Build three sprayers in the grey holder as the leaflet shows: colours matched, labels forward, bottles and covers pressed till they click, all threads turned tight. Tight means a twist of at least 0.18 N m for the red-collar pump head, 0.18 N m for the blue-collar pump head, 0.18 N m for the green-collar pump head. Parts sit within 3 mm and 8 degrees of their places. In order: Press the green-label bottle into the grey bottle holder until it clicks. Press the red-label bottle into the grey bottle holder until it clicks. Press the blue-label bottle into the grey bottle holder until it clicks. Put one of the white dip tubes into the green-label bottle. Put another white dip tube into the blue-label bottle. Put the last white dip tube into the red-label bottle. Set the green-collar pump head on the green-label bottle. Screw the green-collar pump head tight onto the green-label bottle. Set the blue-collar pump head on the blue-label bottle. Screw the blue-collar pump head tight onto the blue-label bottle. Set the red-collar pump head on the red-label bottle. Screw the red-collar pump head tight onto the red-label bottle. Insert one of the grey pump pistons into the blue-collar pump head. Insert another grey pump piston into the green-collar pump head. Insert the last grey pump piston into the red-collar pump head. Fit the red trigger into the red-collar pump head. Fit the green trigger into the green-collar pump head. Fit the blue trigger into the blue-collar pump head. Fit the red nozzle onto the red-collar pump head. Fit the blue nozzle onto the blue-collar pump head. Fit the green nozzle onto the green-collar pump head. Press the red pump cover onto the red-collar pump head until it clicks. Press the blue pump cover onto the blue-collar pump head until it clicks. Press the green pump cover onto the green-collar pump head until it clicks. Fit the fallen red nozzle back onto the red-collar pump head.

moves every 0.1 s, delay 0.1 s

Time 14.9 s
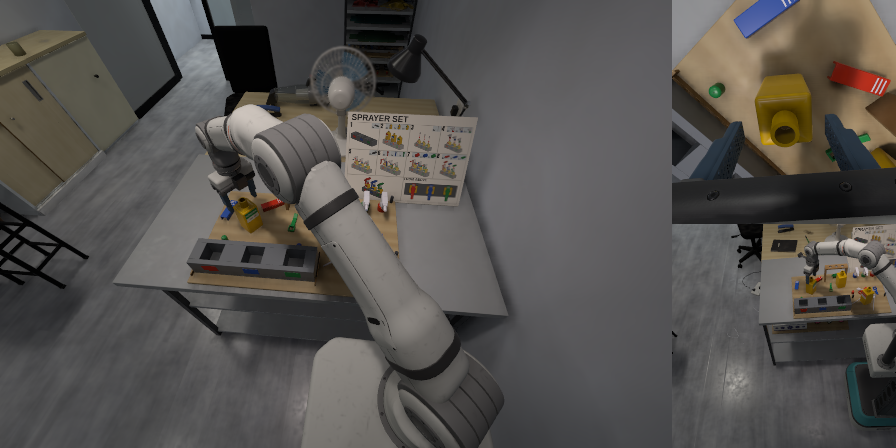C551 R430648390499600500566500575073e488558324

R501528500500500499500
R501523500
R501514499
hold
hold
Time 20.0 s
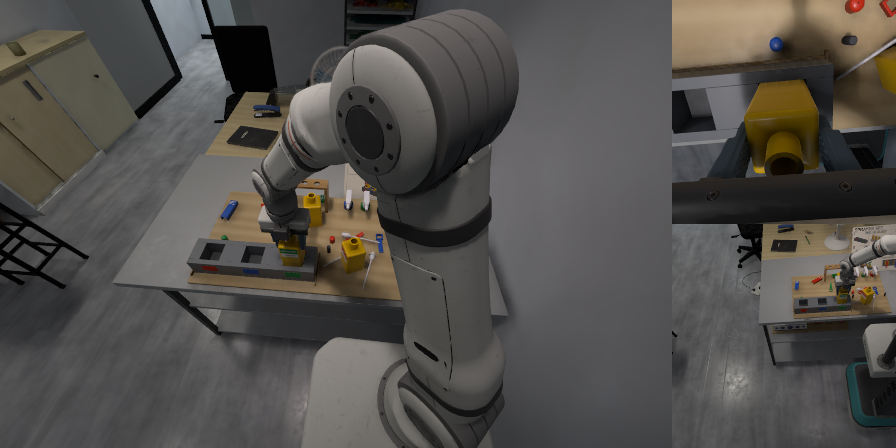C551 R472649349500600501600500490054e513526297

R500521500
R500515500
R500510500
hold
hold
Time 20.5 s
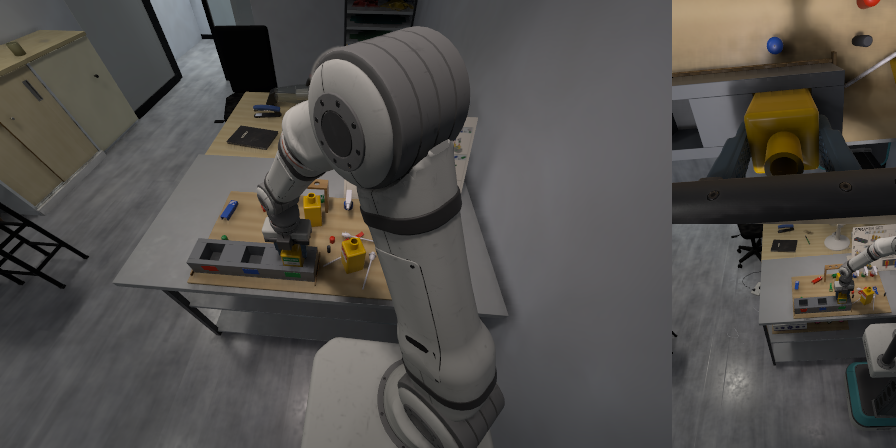C551 R472657349500600501600500490054e510528301

R500505500
R500509500
R500512500
R500515500
hold
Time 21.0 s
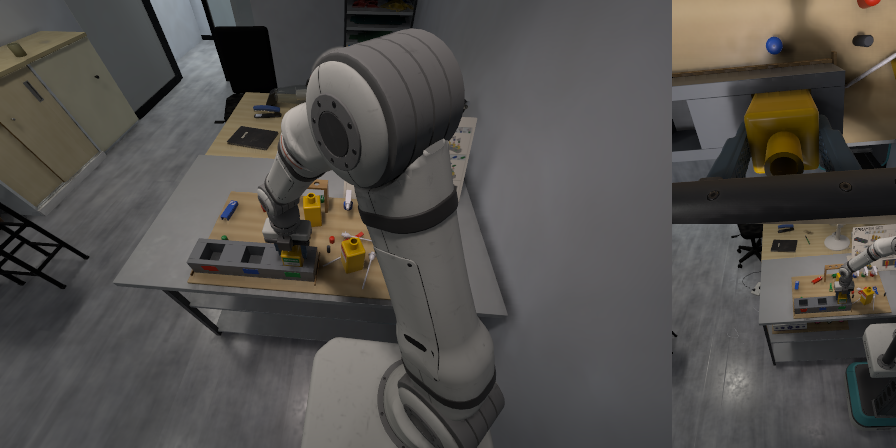C551 R471657349500600501600500490054e509529302

hold
R500510500
R500505500
R500501500
R500498500
hold
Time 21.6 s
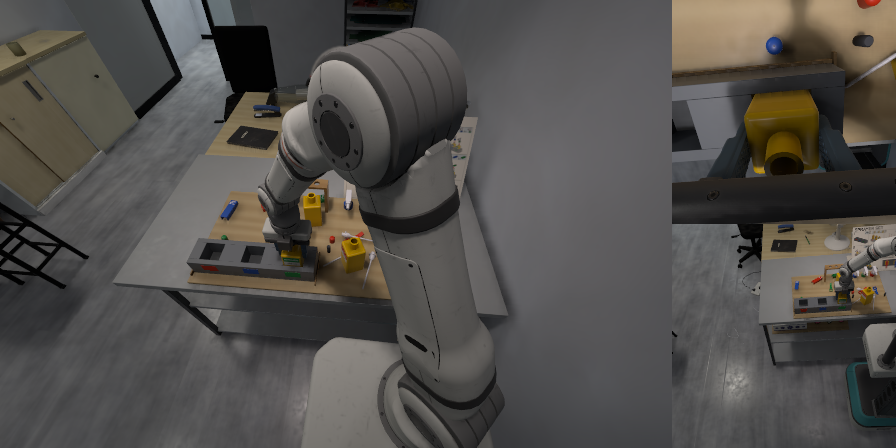C551 R472657349500600501600500490054e510528301

hold
R500498500500500500516
hold
hold
hold
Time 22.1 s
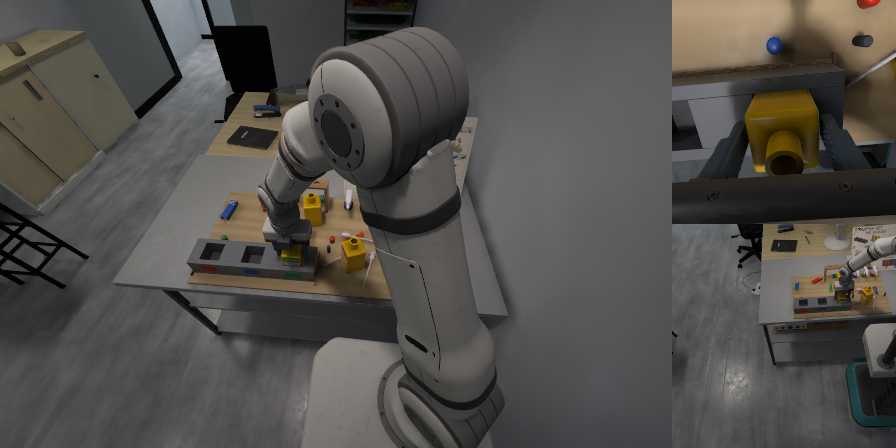C551 R472657349500600501600500490070e510528301

hold
hold
R500490500
R500480500
R500470500
R502467500500503500500
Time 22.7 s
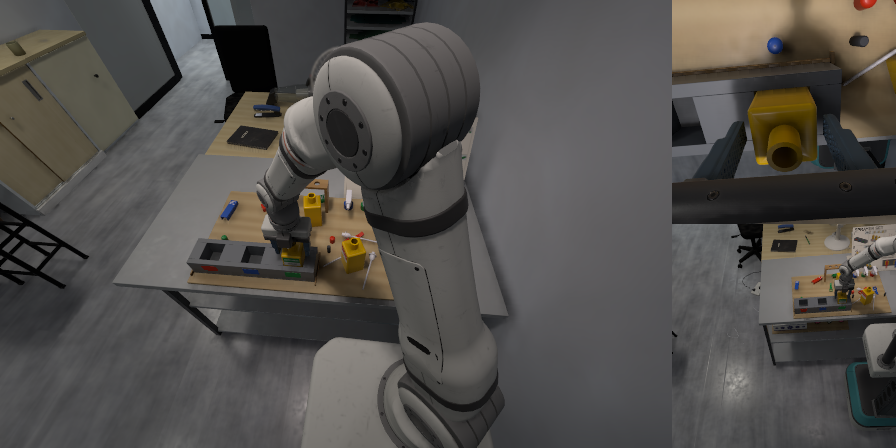C551 R472651349500600501600500490070e513526297

R513469502501514502500
R527475504502527504503
R543488504501537504500
R552500504499542502500
R559509504498545500500
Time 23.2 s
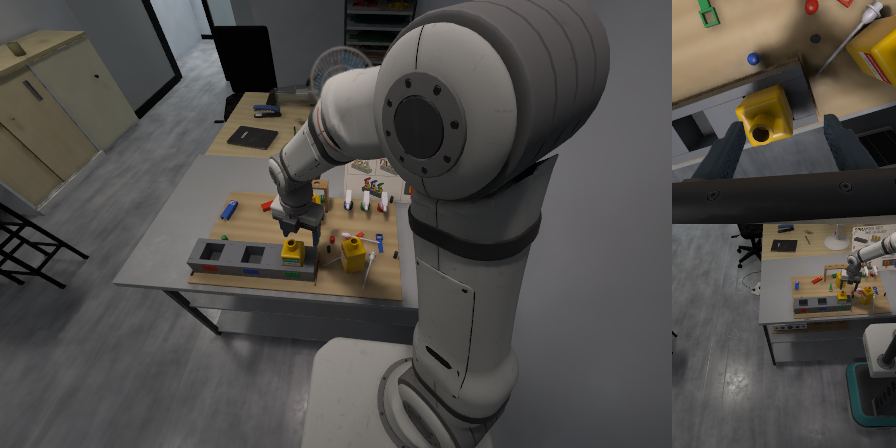C551 R484640350496600503588505452073e525520289

R561511504498546499500
R555510502498542498500
R545510501498535498500
R529512501499524498500
R517513501499513499500
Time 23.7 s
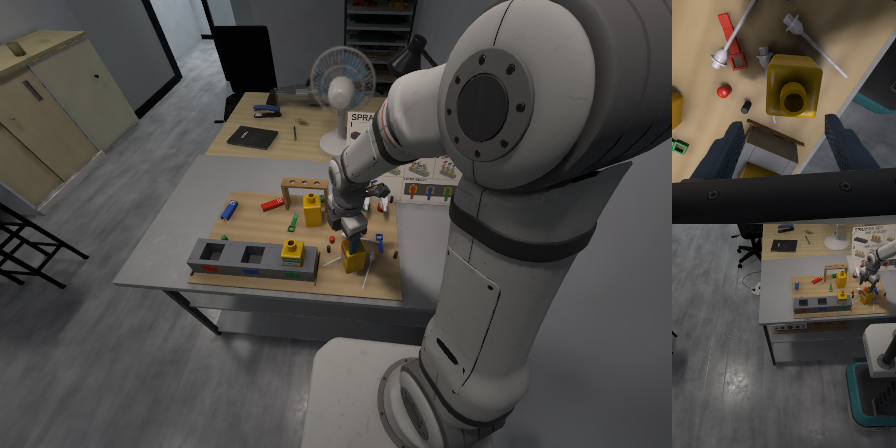C551 R511645351499600501535501406073e532520290

R506509500
R502504500500501499500
hold
hold
R499510500
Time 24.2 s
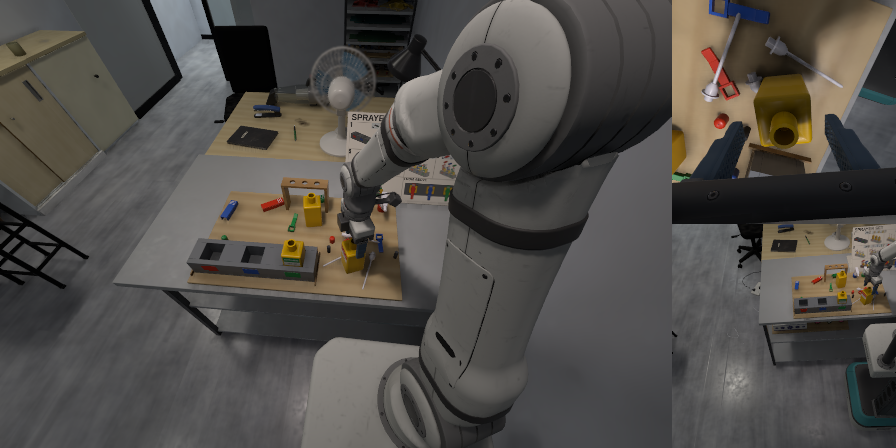C551 R514648351500600500528500404073e532520292

R499521500
R499527500500499500500
R500523500
R500514499
hold
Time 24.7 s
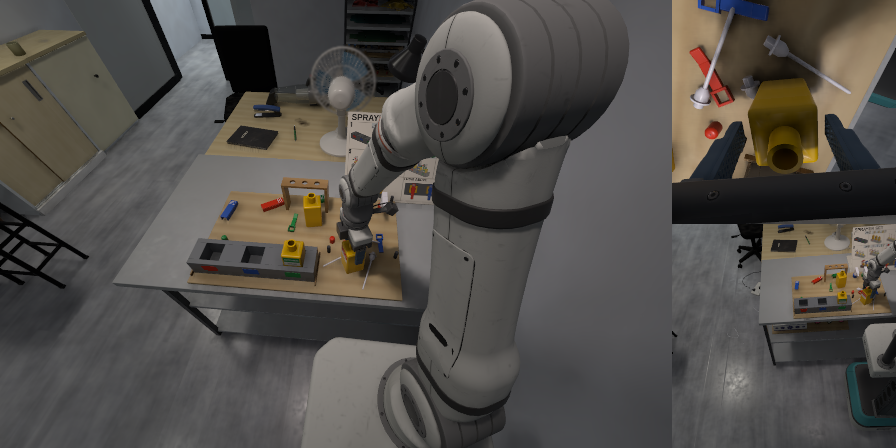C551 R513658351500600500529500404073e529524300

hold
R500499500500500501460
R500500500500500500460
R500500500500500500460
R500500500500500500460
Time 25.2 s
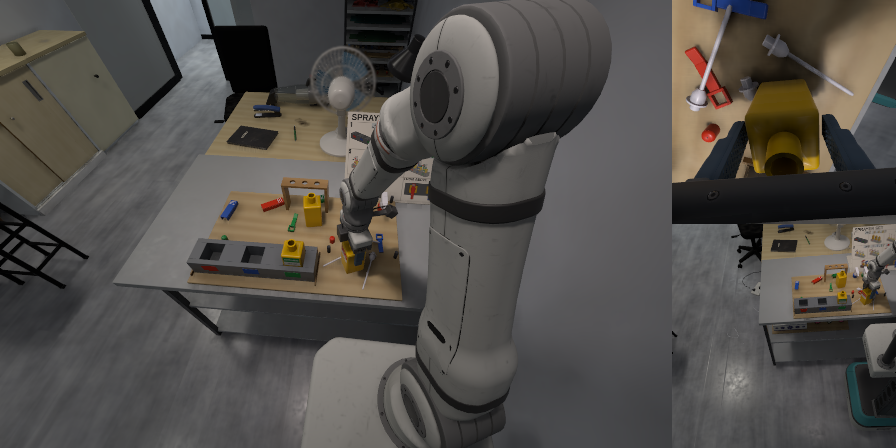C551 R513659351500600500529500404059e529524300

R500499500500500500460
R500500500500500500490
R500500500500500500490
R500500500500500500490
R500499500500500500490
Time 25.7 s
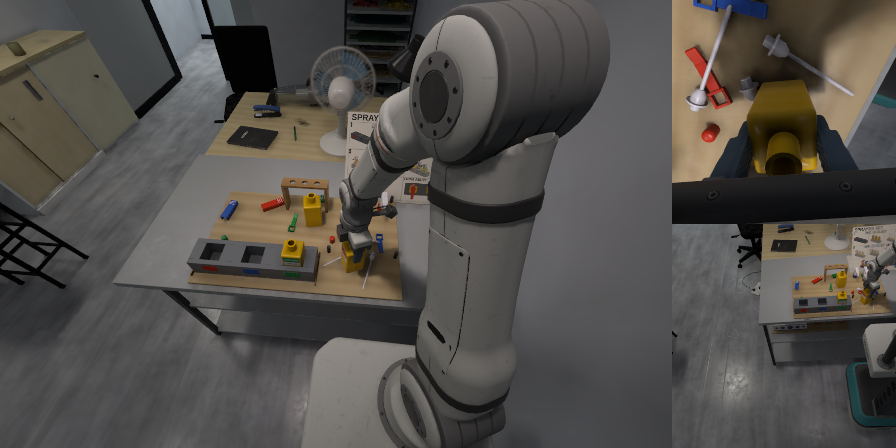C551 R513659351500600500529500404050e529524300

hold
R500500500
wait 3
R500494500
R500488500
R498483502500499500500
R495482503501497500500
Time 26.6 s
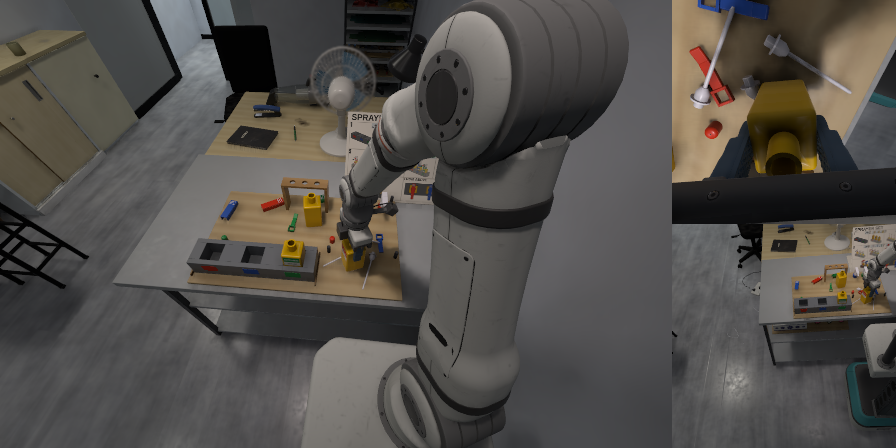C551 R513655352500600500529501404050e530522298

R491482506501495500500
R489483507502494500500
R485484510502493500500
R480484513503491500500
R468481517504487499500
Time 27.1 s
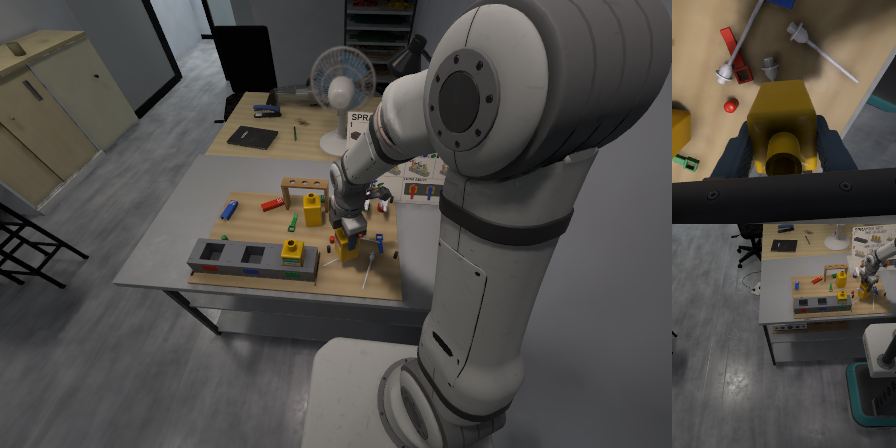C551 R506646356500600504540504408050e530521293

R456479521505483499500
R444479523505479499500
R438483522504478500500
R433488516503478500500
R431493510501478500500
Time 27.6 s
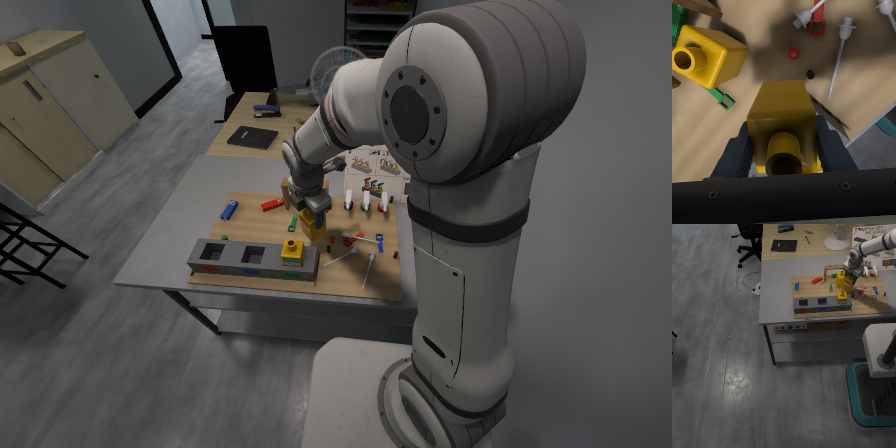C551 R479637366499599511569509428050e520524297

R430497502499478499500
R430499495497479498500
R430500487496479498500
R431499483495479498500
R432498481495479498500
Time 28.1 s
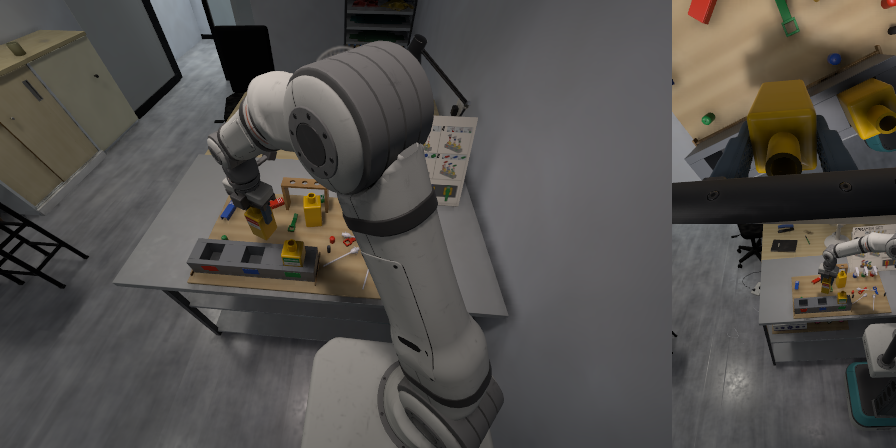C551 R443636363499600505591503459050e501533303

R432498482496480499500
R435500482497480500500
R442504483498482500500
R462511488499488500500
R481515494499494501500
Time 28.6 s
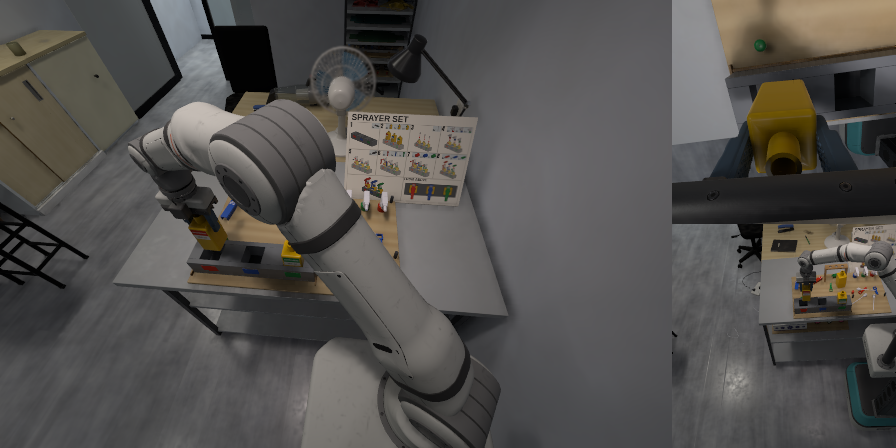C551 R414637355501600500599499489050e484545304

R495511499
hold
hold
hold
hold
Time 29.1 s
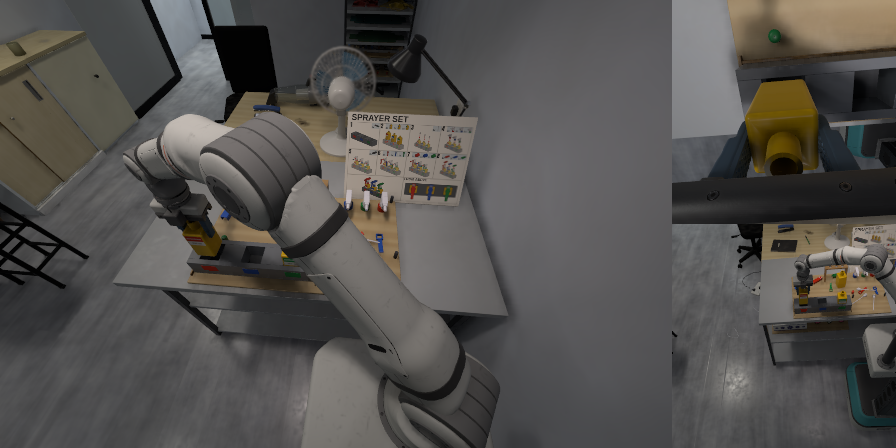C551 R412640355499600500600500491053e482547305

hold
R500504500
R501509499
R501511499
R500508499
R500508500
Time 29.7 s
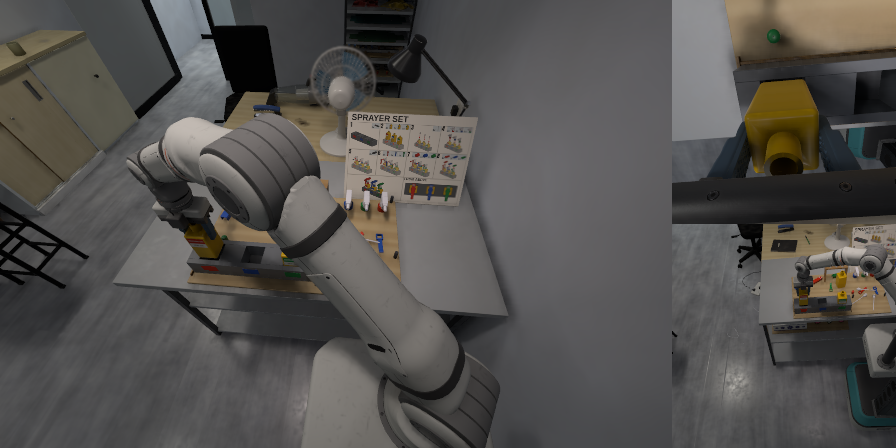C551 R412643355499600500600501491054e481548305

R500509500
hold
hold
hold
R500500500
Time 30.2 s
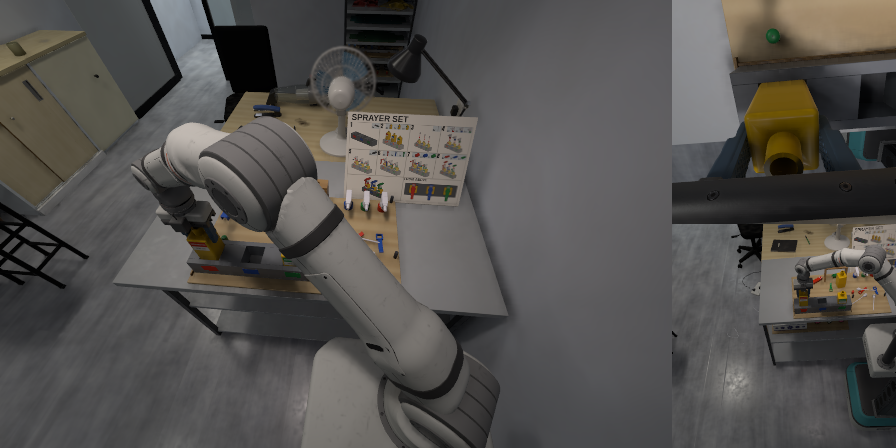C551 R412646355499600500600501491054e481548306

R500502500
R500510500
R500519500
R500523500
R500521500
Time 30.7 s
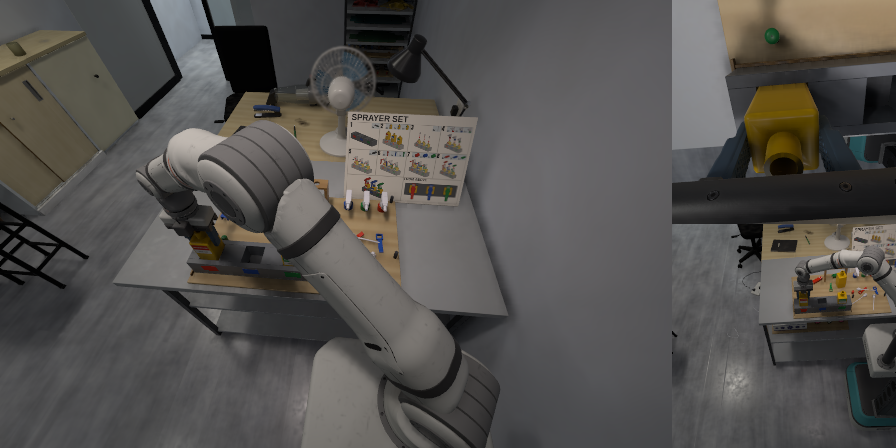C551 R412653355500600500600500491054e479551307

R500515499
R500509499
R500504500
hold
hold
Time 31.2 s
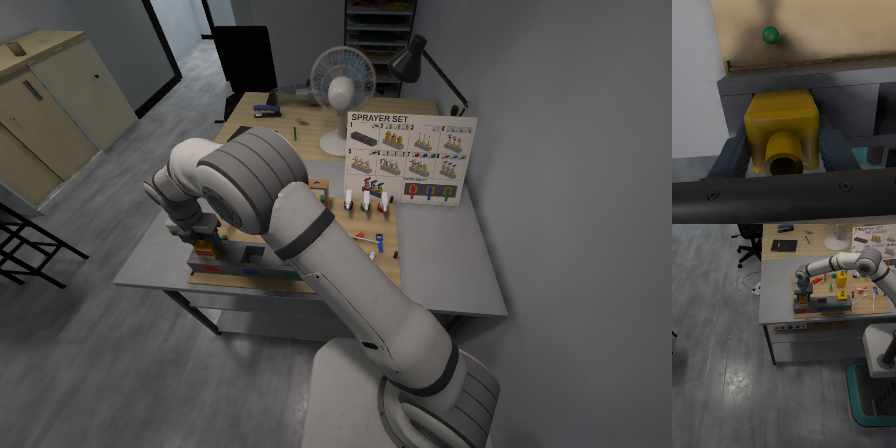C551 R412657355499600500600501491054e478553308

R500505500
R500509500
R500512500
R500515500
R500516500
R500515500
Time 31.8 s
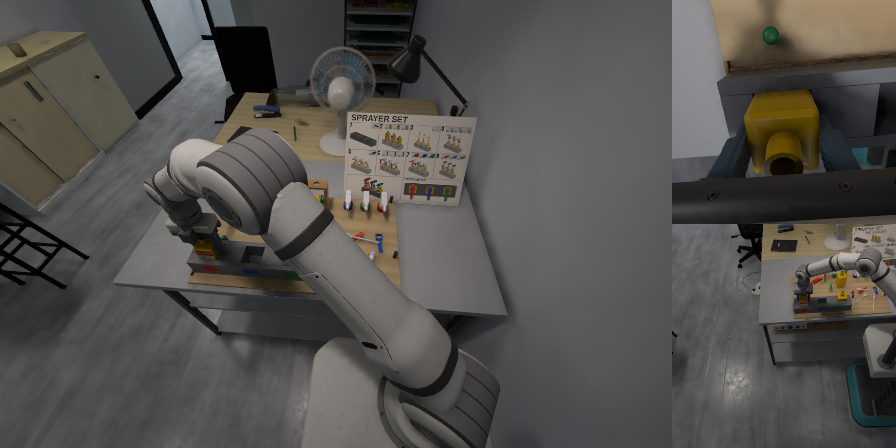C551 R411657355499600500600501491054e477553309

R500511500
R500506500
R500502500
R500499500
hold
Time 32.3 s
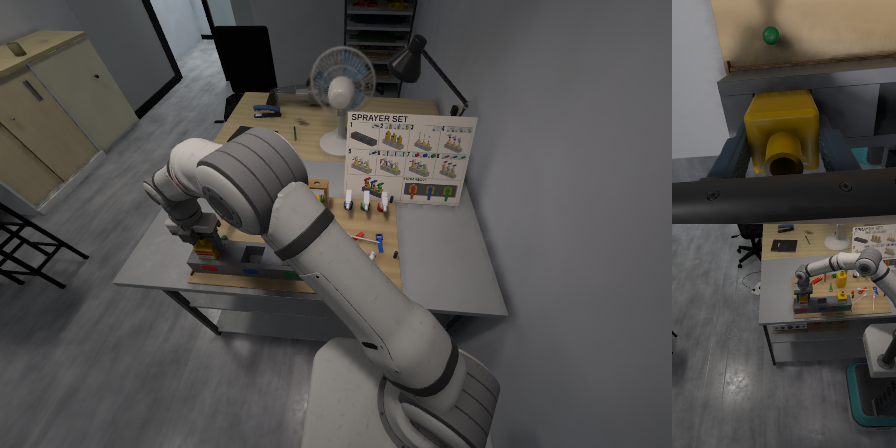C551 R412657355499600500600500491054e478552308

hold
R500499500
hold
hold
R500499500
hold
R500499500
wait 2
R500497500
R500495500
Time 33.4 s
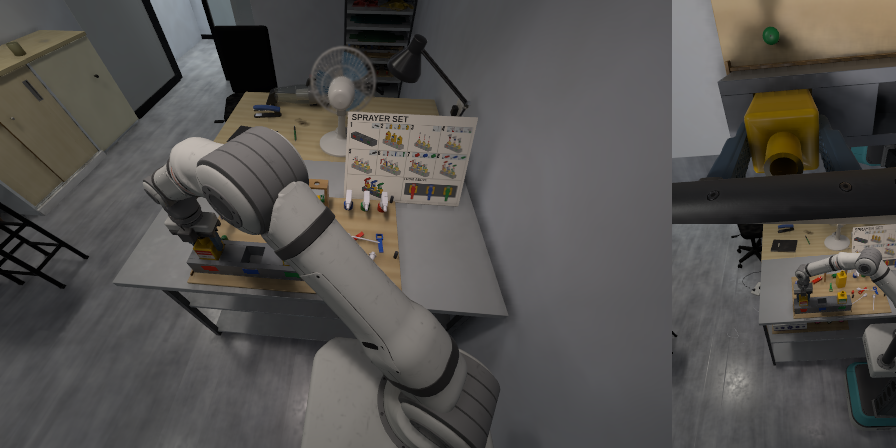C551 R412656355500600500600500491054e478552308

R500495500
hold
R500502500
R500505500
R500506500
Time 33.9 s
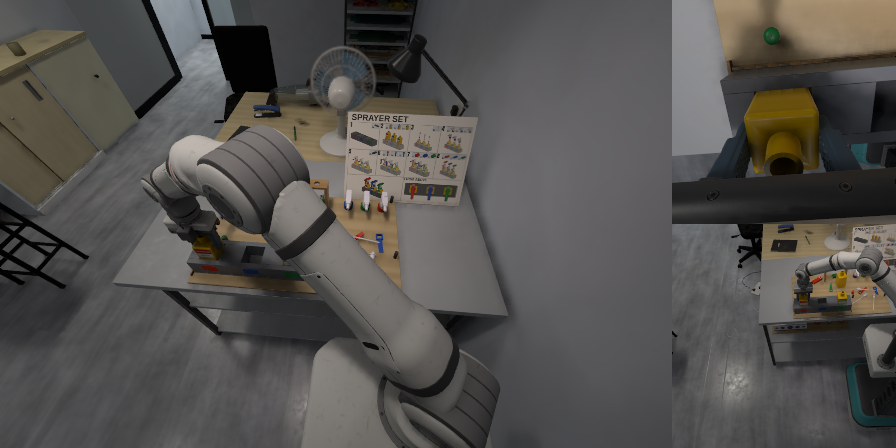C551 R412655355499600500600501491054e478552308

R500505500
hold
hold
R500506500
R500510500
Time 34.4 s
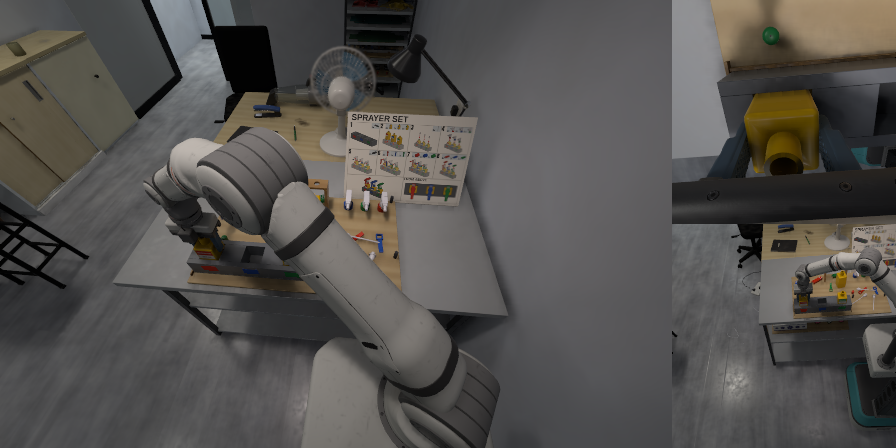C551 R412657355500600500600500491054e478553308

R500514500
R500517500
R500518500
R500517500
R500512501
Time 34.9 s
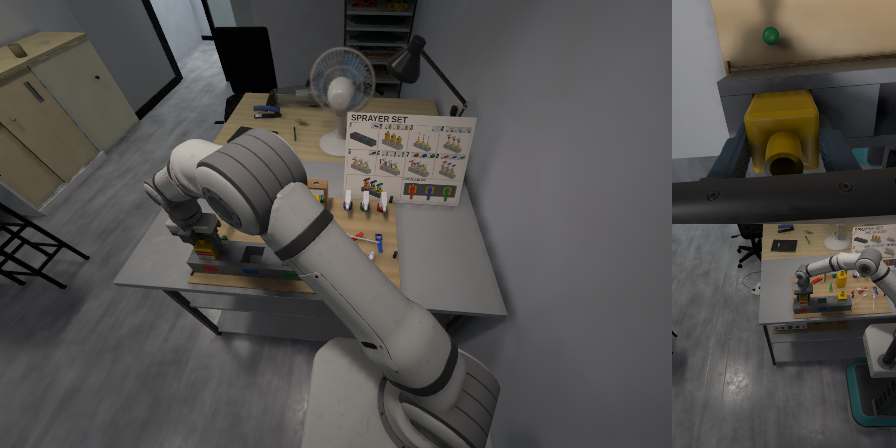C551 R411657355499600500600501491054e477553309

R500506501500500500500
R499502501
R499499501
hold
R499498501
hold
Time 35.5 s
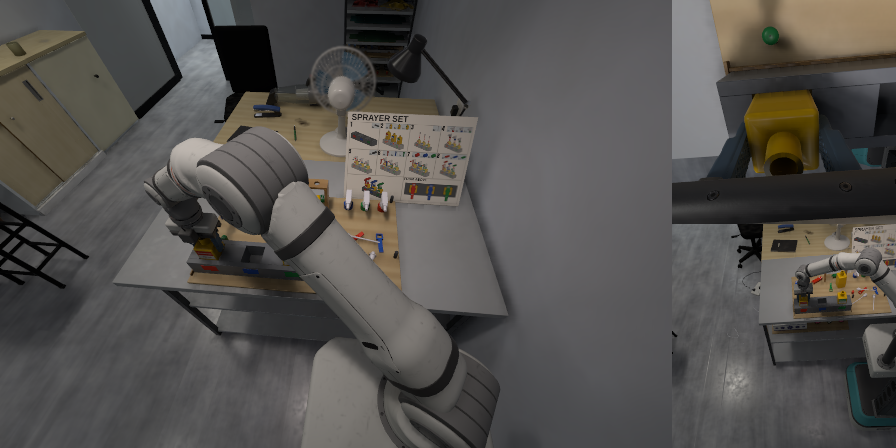C551 R412657355499600500600501491054e478553308

hold
R499498501500500500516
hold
hold
hold
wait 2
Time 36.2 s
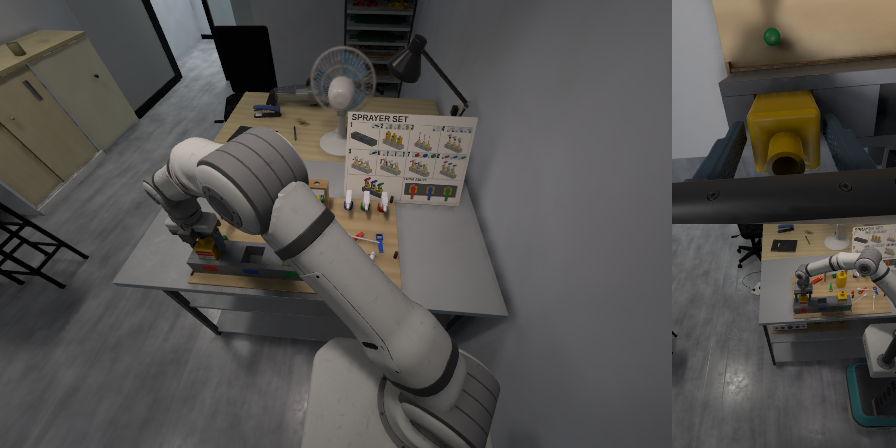C551 R412657355499600500600501491070e478552308

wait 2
R500490499
R500479500
R501468500
R504466503500498500500
R517468512500492501500
R532474523499485502503
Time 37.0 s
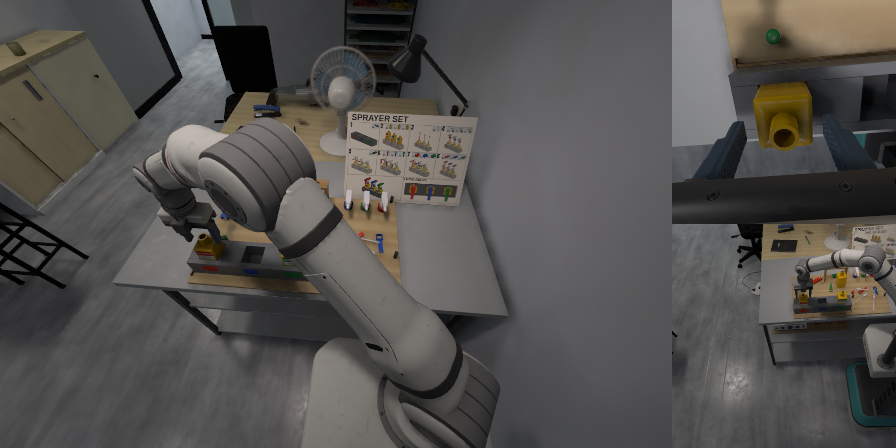C551 R413644356499600500600501493070e483547306

R548483531499479501500
R556492534499476500500
R560498533499475499500
R562501532499474498500
R562502532500474498500
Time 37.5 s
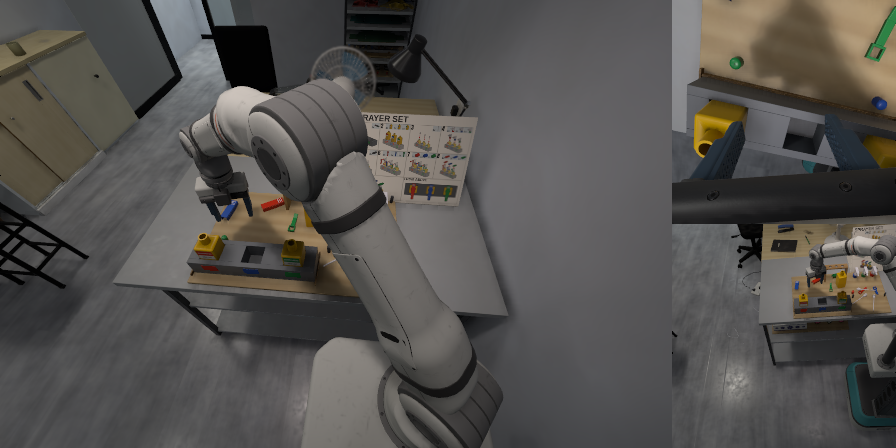C551 R439638371498600498595502531073e498539311

R561502532501475498500
R561502533501475498500
R560503532501475499500
R555504529501477500500
R549506524501480500500
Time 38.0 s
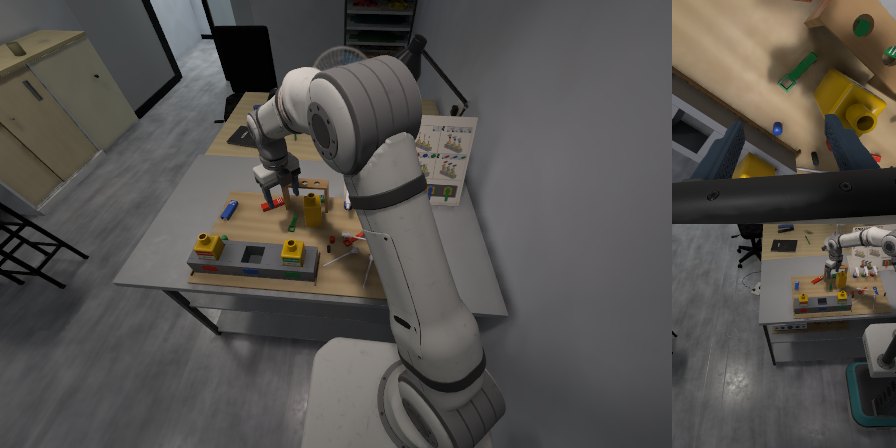C551 R470640387501600499573500569073e512537317

R535506517501485500500
R522505511501491500500
R510503505500496500500
R504501502
hold
